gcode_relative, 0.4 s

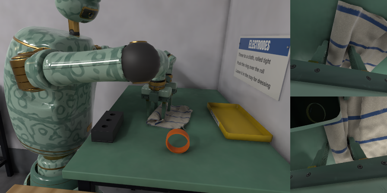R 452 -21 878, 2 11 -99, 96 -28 -1, 50. L 481 68 878, -2 -10 -100, 96 -27 0, 51. Base. Camera 446 -752 1184, -5 95 -30, 100 6 3

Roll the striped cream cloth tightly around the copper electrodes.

T1 G91 G1 X3.7 Y-1.0 Z32.5 A0.1 B-0.1 C0.0 S44.9
T2 G91 G1 X4.4 Y0.4 Z32.6 A0.0 B0.0 C0.0 S45.5
